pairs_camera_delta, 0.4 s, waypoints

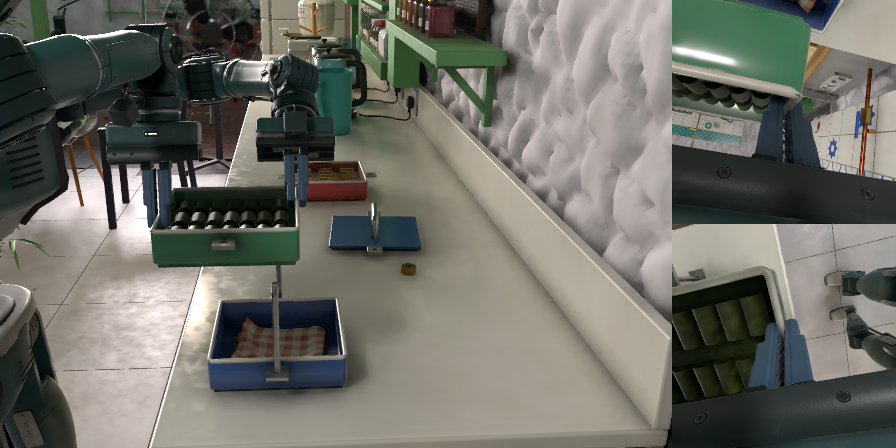R -225 -8 932, 1 99 14, -100 2 -6, 4. L -54 -38 1008, 5 87 -48, 100 -2 6, 4. Base. Camera 534, 0 -94 -34

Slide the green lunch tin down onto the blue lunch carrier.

R: position x=+52 y=+17 z=+7 rotation rx=-0.5 ry=+0.2 rz=-0.5 grip=-4 | L: position x=+53 y=+16 z=+8 rotation rx=-0.4 ry=+0.3 rz=-0.3 grip=-3
